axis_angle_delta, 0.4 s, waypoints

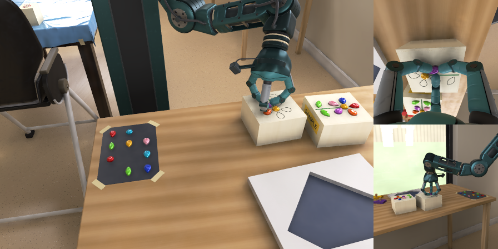R 477 278 833, 4 -1 -100, -78 63 -4, 15, tips 0 -17 135, 13 8 136, -14 8 136. Base. Camera 1018 -75 1299, -74 18 -64, 28 96 -5

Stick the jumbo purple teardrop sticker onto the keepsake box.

position: 0.0 -0.1 0.5; rotation: 0.11 0.99 0.07 0.1; gripper: 1.9; thumb: 0.0 -0.1 0.1; index: 0.2 0.1 0.1; middle: 0.0 0.0 0.0
base: 0.0 0.0 0.0
